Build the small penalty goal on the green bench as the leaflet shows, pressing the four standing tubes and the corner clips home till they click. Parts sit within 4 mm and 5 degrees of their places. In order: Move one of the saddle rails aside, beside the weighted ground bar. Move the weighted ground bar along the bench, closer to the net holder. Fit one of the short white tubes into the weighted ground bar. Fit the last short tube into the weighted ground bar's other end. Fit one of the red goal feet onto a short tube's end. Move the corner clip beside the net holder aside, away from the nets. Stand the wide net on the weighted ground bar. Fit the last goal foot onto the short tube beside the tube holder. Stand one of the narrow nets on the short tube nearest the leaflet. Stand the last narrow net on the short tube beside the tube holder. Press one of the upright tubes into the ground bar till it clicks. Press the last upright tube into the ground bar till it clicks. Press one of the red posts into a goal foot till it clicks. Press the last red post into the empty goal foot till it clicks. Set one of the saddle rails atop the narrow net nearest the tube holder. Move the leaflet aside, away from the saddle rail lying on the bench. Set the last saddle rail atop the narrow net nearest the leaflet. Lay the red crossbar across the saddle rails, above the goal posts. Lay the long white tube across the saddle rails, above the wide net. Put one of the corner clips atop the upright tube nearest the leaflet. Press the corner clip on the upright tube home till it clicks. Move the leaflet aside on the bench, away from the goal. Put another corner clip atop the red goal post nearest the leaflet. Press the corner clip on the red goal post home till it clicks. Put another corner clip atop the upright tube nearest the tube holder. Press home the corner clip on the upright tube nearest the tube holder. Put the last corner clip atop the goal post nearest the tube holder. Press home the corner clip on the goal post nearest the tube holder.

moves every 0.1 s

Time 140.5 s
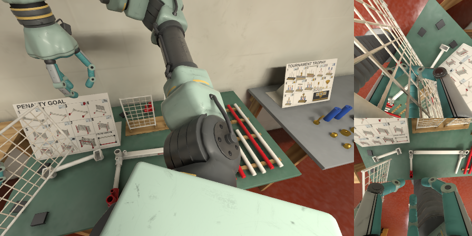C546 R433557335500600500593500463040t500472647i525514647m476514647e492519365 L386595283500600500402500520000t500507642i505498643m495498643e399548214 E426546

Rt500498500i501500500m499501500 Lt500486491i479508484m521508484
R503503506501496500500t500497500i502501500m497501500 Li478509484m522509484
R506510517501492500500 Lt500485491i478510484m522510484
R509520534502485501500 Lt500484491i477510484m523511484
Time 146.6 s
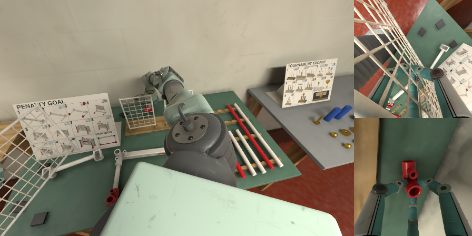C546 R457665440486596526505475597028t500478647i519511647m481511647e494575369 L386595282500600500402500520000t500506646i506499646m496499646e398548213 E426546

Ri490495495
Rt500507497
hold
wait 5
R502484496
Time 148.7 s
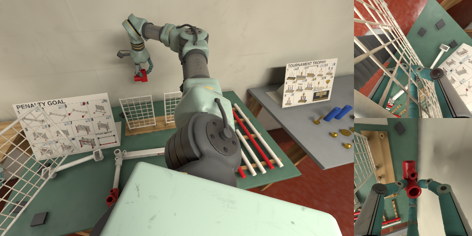C546 R455597432495596527535476591027t500478646i518510646m480510647e515544373 L386595282500600500402500520000t500506646i506499646m496499646e398548213 E426546

R491442455499513499500m511495495
R488459441500513499500
R486473433500513499500
R485487428500512499500e495491499
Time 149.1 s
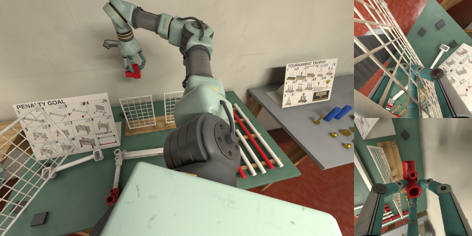C546 R451583413499596528549476584027t500478646i518510647m481511646e517540373 L386595282500600500402500520000t500506646i506499646m496499646e398548213 E426546

R484494426499511499500e490490499
R484501425499511499500e485490499
R484505426499511499500e480491499
R485511427499510499500e475490498
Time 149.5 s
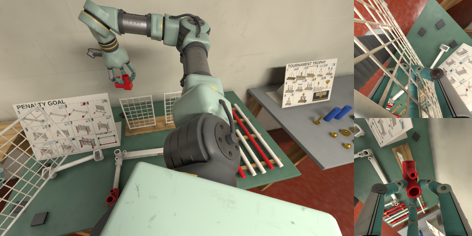C546 R445584388504596528560475576027t500478646i518510647m481511646e514537372 L386595282500600500402500520000t500506646i506499646m496499646e398548214 E426546

R485516429499510499500e471493498
R486522432499510500500e466495497
R487526434500510500500e462500497
R488530438500510500500e459500495
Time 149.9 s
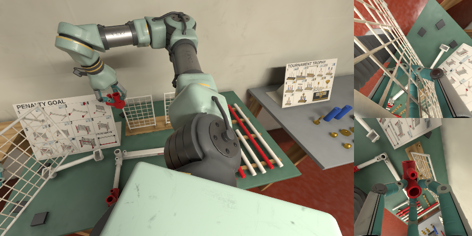C546 R440592364507596528568474568027t500478646i518510647m481511646e504535372 L386595283500600500402500520000t500506646i506499646m496499646e398548214 E426546

R489532442500510500500
R490529451499508500500m509494496
R493523461499506500500
R496513476499504500500
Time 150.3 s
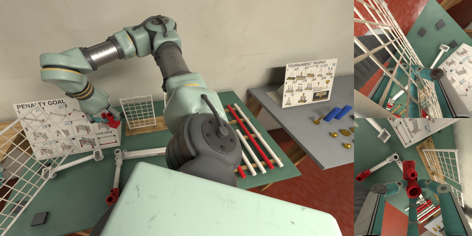C546 R437602348510596528574474562027t500478646i518510647m481510646e491536370 L387595283500600500402500520000t500506646i506499646m496499646e399548214 E426546

hold
hold
hold
hold
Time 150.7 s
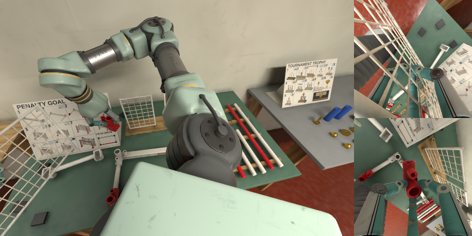C546 R436603347511596527575475561027t500478646i518510647m481510646e488537369 L387595283500600500402500520000t500506646i506499646m496499646e399548214 E426546

hold
hold
R500499499
R500500500
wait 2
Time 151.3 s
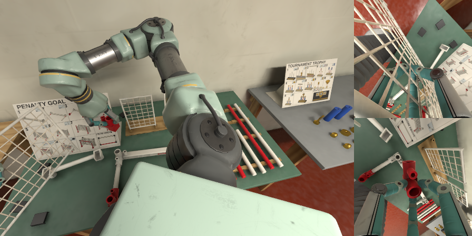C546 R436603347511596527575474561027t500478646i518510647m481510646e488537369 L387595283500600500402500520000t500506646i506499646m496499646e399548214 E426546

hold
hold
B497505500
B493513500
B491517500
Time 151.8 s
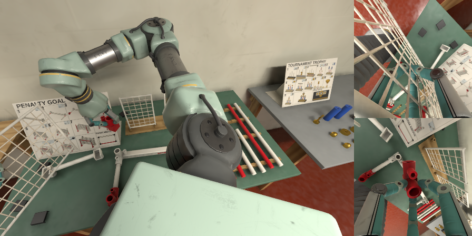C546 R436604347511596526575475561027t500478646i518510647m481510646e489537367 L387595282500600499402500520000t500506646i506499646m496499646e399548212 E426546

B493513500
B496505495
R500501503500500500500 B494498484
R501503508 B490495469
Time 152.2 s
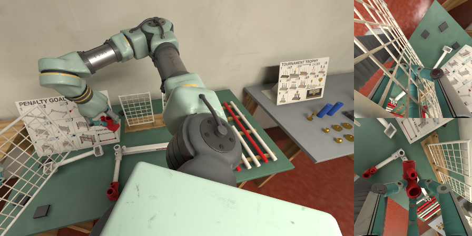C545 R436603348511595528575474561027t500478646i518510647m481510646e489538372 L387595284500600501402500520000t500506646i506499646m496499646e399548217 E426546

B485493455
B480492443
B476492434
B474492427
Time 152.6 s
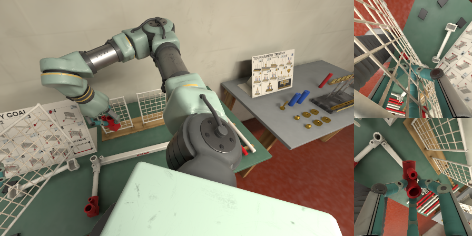C546 R437604347511596527575474561027t500478646i518510647m481510646e490537369 L388595282500600500402500520000t500506646i506499646m496499646e399548213 E426546

B473492424
B473491425
B475492428
B477492434
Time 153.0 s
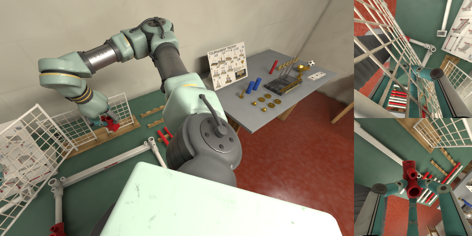C546 R436603347511596527575474561027t500478646i518510647m481510646e493537370 L386595283500600500402500520000t500506646i506499646m496499646e399548217 E426546

B480493443
B484494456
B490496470
B495498484
